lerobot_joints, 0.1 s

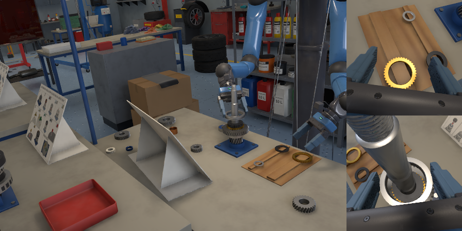R joints -11 17 87 32 -65 138, 640 1 173, 49 59 -64, 77 -64 0, 87. L joints 25 10 81 47 -72 108, 593 282 90, 59 -50 -64, -64 -77 1, 90. Torso joints 707. Base. Camera 1689 749 695, -63 -68 -37, -70 70 -11
{"right_j1.pos": -10.7, "right_j2.pos": 16.9, "right_j3.pos": 87.4, "right_j4.pos": 32.3, "right_j5.pos": -65.4, "right_j6.pos": 137.6, "right_grip.pos": 92, "left_j1.pos": 24.9, "left_j2.pos": 10.5, "left_j3.pos": 81.3, "left_j4.pos": 47.0, "left_j5.pos": -72.4, "left_j6.pos": 108.3, "left_grip.pos": 96, "t1.pos": 706.5, "forward.pos": 0.0, "left.pos": 0.0, "turn_left.pos": 0.0}

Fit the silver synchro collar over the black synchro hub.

{"right_j1.pos": -10.7, "right_j2.pos": 16.3, "right_j3.pos": 84.7, "right_j4.pos": 33.1, "right_j5.pos": -62.6, "right_j6.pos": 135.7, "right_grip.pos": 80, "left_j1.pos": 24.9, "left_j2.pos": 10.4, "left_j3.pos": 81.4, "left_j4.pos": 47.0, "left_j5.pos": -72.4, "left_j6.pos": 108.3, "left_grip.pos": 96, "t1.pos": 706.6, "forward.pos": 0.0, "left.pos": -0.1, "turn_left.pos": 0.0}
